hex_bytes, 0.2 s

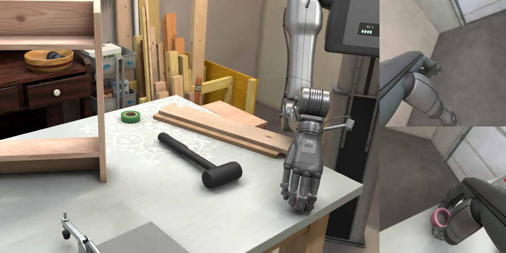R 322 656 1011, 0 100 0, -26 0 -97, 40, tips 18 25 148, 25 83 149, 5 83 149, -15 77 145, -33 79 130. L 964 454 811, 0 100 0, 26 0 97, 114, tips 18 13 147, 25 -124 148, 5 -124 149, -15 -125 145, -33 -123 122. Camera 675, 2 42 91, 100 -4 0

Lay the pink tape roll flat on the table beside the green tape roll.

7F380475F800800800C7F8008008008008008007FF7F2802800800800800800800800800800800800800000800800800800800800800800800800800800800800800
